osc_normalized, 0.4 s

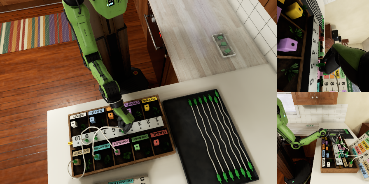R 630 -243 1046, 40 -53 -75, 83 56 5, 2, tips 14 34 124, 16 57 126, 7 45 63, -10 43 55. Base. Camera 862 -262 1934, -39 19 -90, 49 87 -2

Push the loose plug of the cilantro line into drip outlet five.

[-0.005, -0.013, -0.052, 0.000, 0.000, 0.000, 0.99, 0.006, 0.089, -0.050, 0.018, -0.082, -0.056, 0.000, 0.000, 0.000, 0.000, 0.000, -0.009, 0.000, 0.000, 0.000]
